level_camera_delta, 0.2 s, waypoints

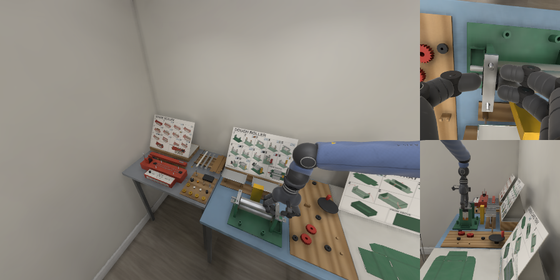R 326 676 367, -3 100 -1, -92 -2 38, 23, tips 0 -24 159, 15 22 160, -15 22 160. Base. Camera 828, 0 56 83, 100 0 0

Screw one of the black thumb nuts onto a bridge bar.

R500484501500500500501t500500500i500500500m500500500 B500500500
